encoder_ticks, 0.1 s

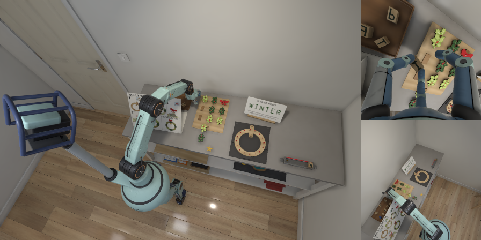R joints 16 44 78 0 39 77, 633 -186 965, 23 -9 -97, -6 -100 8, 43, tips 0 -24 146, 36 21 147, -19 12 146. Torso joints 316. Base. Camera -178 -541 2266, 41 28 -87, 28 -94 -17
2228,2551,2937,2048,2492,2929,43,0,-24,146,36,21,147,-19,12,146,316,0,0,2048

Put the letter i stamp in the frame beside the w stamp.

2287,2544,2949,2034,2488,2991,28,0,-16,144,36,21,147,-13,3,142,316,0,0,2048
